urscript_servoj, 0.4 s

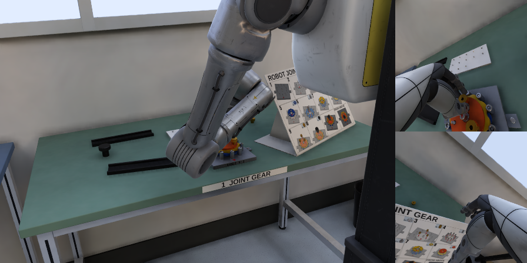R joints 46 88 -37 114 -108 66 -137, 560 -360 353, 0 0 -100, 100 0 0, 104, tips 9 -10 133, 25 112 135, 7 113 135, -11 113 131. L joints 19 19 -51 112 -11 -101 78, 531 115 76, 0 0 -100, -91 -42 0, 19, tips 16 -33 135, 25 -68 135, 7 -69 136, -11 -43 71. Torso joints 882. Base. Camera -458 552 514, 88 -30 -37, -35 -94 -5
servoj([0.8098, 1.5432, -0.6457, 1.9965, -1.8815, 1.1534, -2.3975]) # right
rq_move(0) # right
set_thumb([0.009, -0.010, 0.133]) # right
set_index([0.025, 0.112, 0.135]) # right
set_middle([0.007, 0.113, 0.135]) # right
set_ring([-0.011, 0.113, 0.131]) # right
servoj([0.3297, 0.3348, -0.8903, 1.9528, -0.1834, -1.7713, 1.3683]) # left
rq_move(209) # left
set_thumb([0.016, -0.033, 0.135]) # left
set_index([0.025, -0.068, 0.135]) # left
set_middle([0.007, -0.069, 0.136]) # left
set_ring([-0.011, -0.043, 0.071]) # left
set_torso([0.882])
set_base([0.000, 0.000, 0.0000])

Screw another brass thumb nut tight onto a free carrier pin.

servoj([0.8119, 1.5421, -0.6456, 1.9939, -1.8797, 1.1551, -2.4000]) # right
servoj([0.3832, 0.6389, -0.9605, 2.0828, 0.1689, -1.2936, 0.9239]) # left
rq_move(255) # left
set_thumb([0.018, -0.057, 0.126]) # left
set_index([0.024, -0.055, 0.131]) # left
set_middle([0.006, -0.059, 0.131]) # left
set_ring([-0.011, -0.043, 0.068]) # left
set_torso([0.881])
set_base([0.000, 0.000, -0.0002])
